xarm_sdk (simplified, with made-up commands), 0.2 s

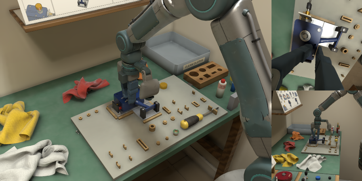R 584 -50 81, 0 0 -100, -99 12 0, 15. Base. Camera 13 436 695, 59 -53 -60, -66 -75 0
arm.set_servo_cartesian([584.1, -50.0, 81.3, 179.9, 0.1, -96.7])
arm.set_gripper_position(142)
base.move(0.0, 0.0, 0.0)

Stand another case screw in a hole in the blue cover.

arm.set_servo_cartesian([584.0, -50.1, 80.0, 179.8, 0.1, -96.7])
